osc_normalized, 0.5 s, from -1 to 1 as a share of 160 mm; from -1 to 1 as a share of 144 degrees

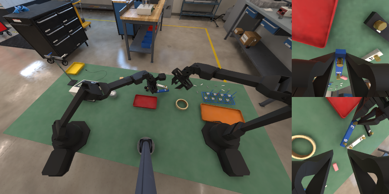R 369 -201 996, 25 22 -94, 71 62 34, 30. L 399 -78 899, 8 -39 -92, 98 18 1, 19. Head 0 55. Camera -88 0 1508, 57 0 -82, 0 -100 0

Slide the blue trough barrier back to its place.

[0.000, -0.002, 0.000, 0.000, 0.000, 0.000, 0.10, 0.002, -0.075, -0.192, -0.006, 0.000, 0.001, 0.57, 0.000, 0.000]
